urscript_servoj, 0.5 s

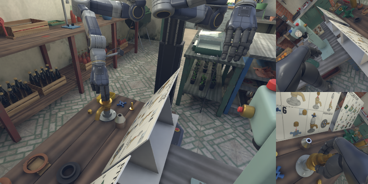R joints 44 94 -113 92 81 -31 19, 542 -139 125, 0 0 -100, 81 59 -1, 31, tips 15 24 124, 24 70 125, 6 70 125, -10 42 56, -22 41 51. L joints -37 104 61 115 -79 -103 -75, 422 293 374, 0 0 -100, -100 0 0, 96, tips 15 12 123, 21 -106 124, 4 -106 125, -13 -107 122, -28 -104 102. Torso joints 616. Base. Camera 1022 224 546, -76 -32 -56, -41 91 4
servoj([0.7692, 1.6332, -1.9721, 1.6071, 1.4112, -0.5435, 0.3255]) # right
rq_move(172) # right
set_thumb([0.015, 0.024, 0.124]) # right
set_index([0.024, 0.070, 0.125]) # right
set_middle([0.006, 0.070, 0.125]) # right
set_ring([-0.010, 0.042, 0.056]) # right
set_little([-0.022, 0.041, 0.051]) # right
servoj([-0.6379, 1.8215, 1.0562, 2.0010, -1.3714, -1.8006, -1.3173]) # left
rq_move(0) # left
set_thumb([0.015, 0.012, 0.123]) # left
set_index([0.021, -0.106, 0.124]) # left
set_middle([0.004, -0.106, 0.125]) # left
set_ring([-0.013, -0.107, 0.122]) # left
set_little([-0.028, -0.104, 0.102]) # left
set_torso([0.616])
set_base([0.000, 0.000, 0.0000])

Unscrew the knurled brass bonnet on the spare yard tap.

servoj([0.7569, 1.3396, -1.5970, 1.3016, 1.8408, -1.0247, -0.8777]) # right
rq_move(211) # right
set_thumb([0.017, 0.052, 0.115]) # right
set_index([0.022, 0.057, 0.121]) # right
set_middle([0.006, 0.056, 0.120]) # right
set_ring([-0.010, 0.042, 0.057]) # right
servoj([-0.6368, 1.8245, 1.0562, 1.9994, -1.3736, -1.8001, -1.3179]) # left
set_base([0.000, 0.000, -0.0002])
